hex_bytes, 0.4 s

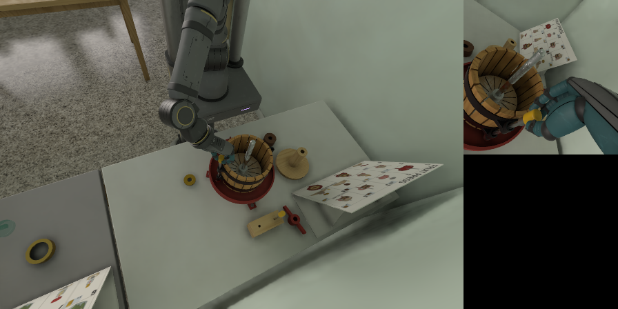R 34 566 287, 2 100 0, 98 -2 -20, 10, tips 12 26 104, 21 49 106, 5 47 105. Base. Camera 832, 10 88 47, 99 -11 0

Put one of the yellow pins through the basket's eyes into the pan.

7F5803914800800800FFF8008008007F37EF7FD800800800800800800
